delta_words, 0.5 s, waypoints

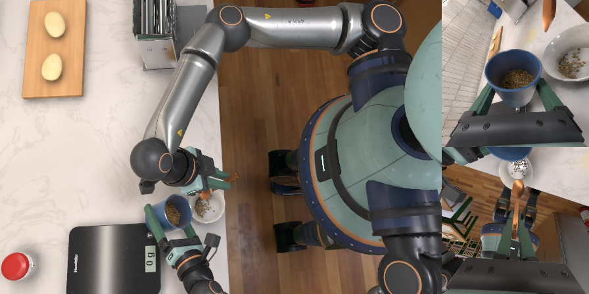R 14 788 143, 52 86 1, -20 12 97, 12. L -125 901 94, -47 39 79, 72 69 8, 71. Camera 962, 1 96 26, 100 -1 0

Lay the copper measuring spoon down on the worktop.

R left 72 up 37 away 69 tipnear 3 ccw 1 tipleft 19 close 12 L left 8 up 22 away 11 tipaway 2 ccw 2 tipright 7 close 10
